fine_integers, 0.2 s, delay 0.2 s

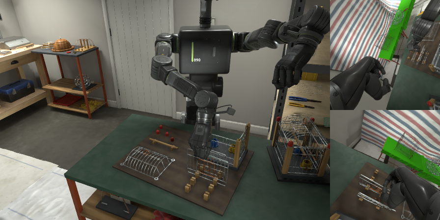R 643 -3 135, -8 19 -98, 88 -44 -16, 0, tips 18 39 106, 19 51 108, 7 44 67, -10 40 60, -21 39 54. L 671 233 431, 13 8 -99, -54 84 0, 5, tips 17 -33 106, 18 -61 108, 7 -44 74, -10 -41 66, -22 -39 60. Base. Camera 1421 -65 757, -88 -11 -47, -10 99 -4
64306,-259,13524,-25079,-15267,-524,0,1766,3852,10629,1930,5125,10822,651,4359,6700,-983,4012,5986,-2098,3943,5424,67106,23269,43104,-8457,28728,617,481,1733,-3255,10646,1818,-6114,10825,667,-4358,7429,-1016,-4050,6596,-2171,-3880,5979,0,0,0

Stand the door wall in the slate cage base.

64139,-198,21008,-25080,-15269,-531,0,1779,4262,10398,1975,4735,10565,652,4410,6376,-984,4117,5711,-2076,3942,5252,67104,23273,43126,-8455,28730,611,531,1725,-3262,10646,1814,-6111,10821,664,-4370,7363,-1026,-4015,6543,-2145,-3876,5986,5,-2,-1
